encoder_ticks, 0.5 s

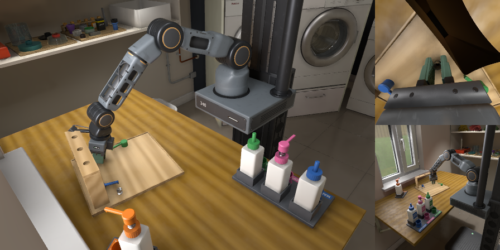R joints 9 61 74 -14 33 40, 646 -113 27, 20 -16 -97, -61 -79 0, 17. Torso joints 535. Base. Camera 849 693 647, -51 -66 -55, -77 64 -5
2146,2741,2889,1891,2421,2503,17,535,0,0,2048

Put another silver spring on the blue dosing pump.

2088,2627,3025,1886,2410,2519,15,535,0,0,2048
